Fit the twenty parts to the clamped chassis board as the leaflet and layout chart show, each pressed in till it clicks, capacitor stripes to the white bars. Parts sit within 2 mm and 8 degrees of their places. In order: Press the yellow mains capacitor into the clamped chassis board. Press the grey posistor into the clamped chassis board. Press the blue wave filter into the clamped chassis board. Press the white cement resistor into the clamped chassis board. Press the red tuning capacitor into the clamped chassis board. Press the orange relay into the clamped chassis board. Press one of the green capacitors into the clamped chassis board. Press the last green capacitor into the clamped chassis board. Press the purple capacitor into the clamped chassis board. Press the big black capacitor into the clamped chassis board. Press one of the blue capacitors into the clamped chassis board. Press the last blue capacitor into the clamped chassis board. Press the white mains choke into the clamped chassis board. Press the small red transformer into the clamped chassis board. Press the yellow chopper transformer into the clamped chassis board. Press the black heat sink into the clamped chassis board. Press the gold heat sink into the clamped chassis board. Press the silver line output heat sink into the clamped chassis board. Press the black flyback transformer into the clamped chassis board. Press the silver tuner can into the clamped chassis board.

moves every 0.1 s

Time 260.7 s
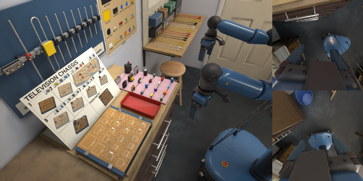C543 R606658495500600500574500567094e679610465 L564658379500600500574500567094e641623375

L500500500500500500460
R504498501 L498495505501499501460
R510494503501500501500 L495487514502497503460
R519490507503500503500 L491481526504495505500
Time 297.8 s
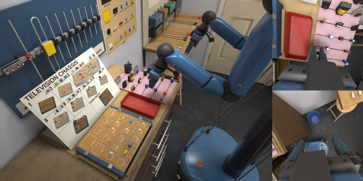C543 R583649507477596519564500577094e661622459 L510650416478597513547499588013e591622377

L476500454
L476501454
L477501454
L477500454
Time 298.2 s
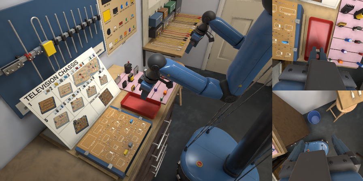C543 R584649507477596519564500577094e661622459 L499651397478597513547499588013e587622376

L476500454
L476500455
L476500454
L477500454
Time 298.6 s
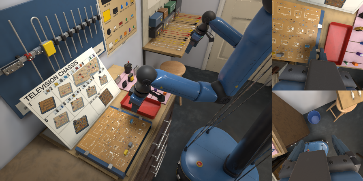C543 R583649507477596519564500577094e661622459 L488651377478597513547499588013e578621374

L477500454
L476500455
L476502455
L477505455
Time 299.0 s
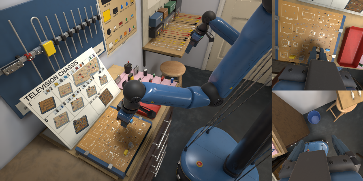C543 R583649507477596519564500577094e661622459 L477651357478597513547499588013e567618368

L479508457
L481510462
L485511470
L488511478
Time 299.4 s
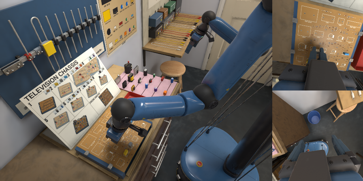C543 R583649507477596519564500577094e661622459 L469656342478597513547499588013e557613361

L493508486
L496505493499500500500
hold
L500500500
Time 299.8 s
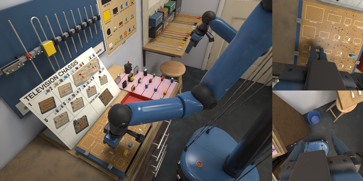C543 R583649507477596519564500577094e661622459 L468658339478597512547500588013e555612360

hold
L500500500
hold
L500501499
L500502499
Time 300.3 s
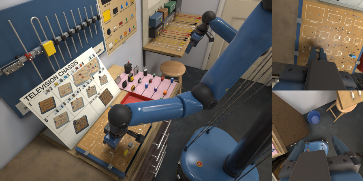C543 R583649507477596519564500577094e661622459 L468659339478597512547500588013e555612359

L500503500
L500504500
L501506500
L501508500
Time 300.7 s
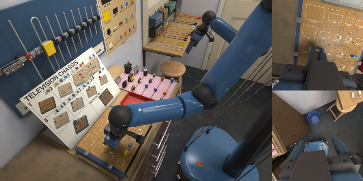C543 R584649507477596519564500577094e661622459 L468660339477597512547500588013e555612359

L501510500
L500512500
L500512500
L500509500
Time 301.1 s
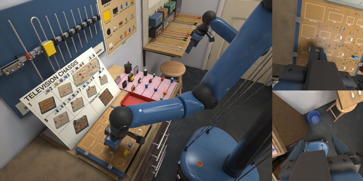C543 R584649508477596519564500577094e661622459 L468661339477596512547500588013e555612360

L500504500
L500500500
L500499500
hold
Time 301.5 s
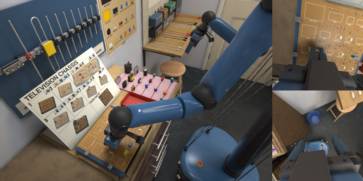C543 R583649507477596519564500577094e661623459 L468661339478597513547499588013e555612360

hold
L500499500500500501523
hold
hold
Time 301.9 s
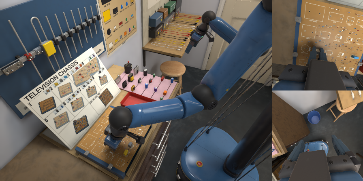C543 R583649507477596519564500577094e661623459 L468661339477597513547500588017e555612360

hold
hold
hold
L501499500
L501493500
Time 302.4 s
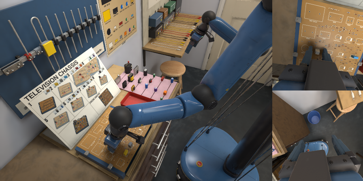C543 R583649507477596519564500577094e661622459 L468661339477597513547500588036e555612360

L501485501
L503477505
L506473512
L512476523
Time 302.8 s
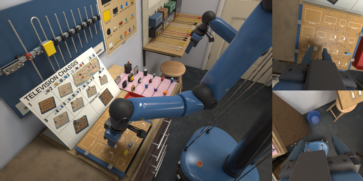C543 R583649507477596519564500577094e661622459 L469653341477597512547500588036e556612360

L516483532
L520491539
L522498545
L524501547
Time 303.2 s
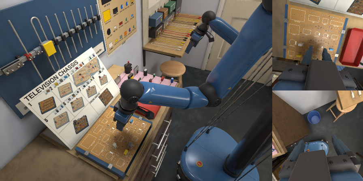C543 R584649507477596519564500577094e661622459 L478647358477597512547500588036e565617368

L524500547
L524500547
L524500547
L524501546
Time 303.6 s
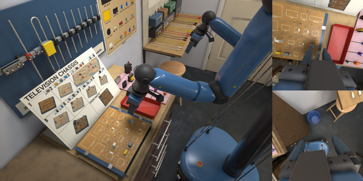C543 R583649507477596519564500577094e661622459 L488647376477597512547500588036e576621374

L523501547
L523500547
L524500547
L524500547
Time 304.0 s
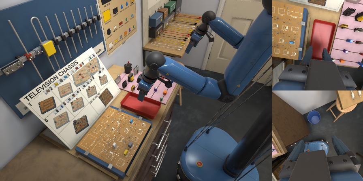C543 R583649507477596519564500577094e661622459 L500647398477597512547500588036e586622377

L523500546
L524500546
L524501547
L523504547
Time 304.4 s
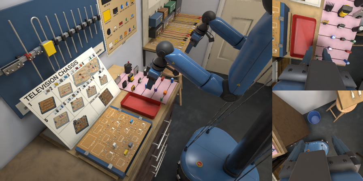C543 R584649507477596519564500577094e661622459 L511647418477597512547501588036e590622378

L523509547
L523514547
L523517547
L522519544
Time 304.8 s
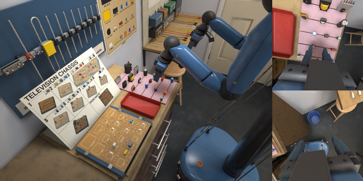C543 R583649507477596519564500577094e661622459 L522653438477597512547501588036e590622379

L520521539
L515520532
L511518524
L507513515
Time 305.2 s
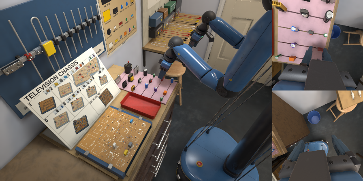C543 R584649507477596519564500577094e661622459 L530661452477597512547501588036e590622383

L504509508
L502504504
hold
hold
hold
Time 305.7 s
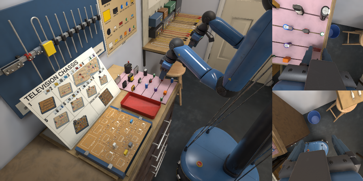C543 R583649507477596519564500577094e661622459 L531664455477597512547500588036e590622383

hold
L499505500
L499510499
L500512499
